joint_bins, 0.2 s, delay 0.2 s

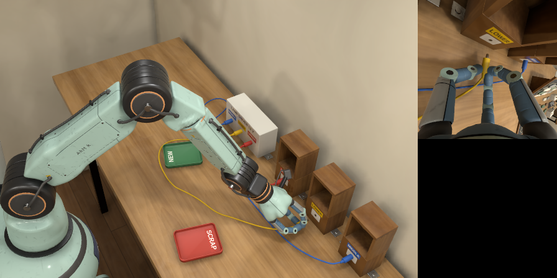R joints 21 39 105 45 -15 29, 576 -283 47, 52 -42 -74, -22 -91 36, 4, tips 0 -18 144, 6 4 146, -3 4 142. Torso joints 290. Base. Camera -18 -844 1155, 35 62 -71, 87 -49 -1

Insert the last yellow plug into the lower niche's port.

125 130 121 156 128 104 34 128 128 128 128 128 128 128 128 128 128 128 128 128
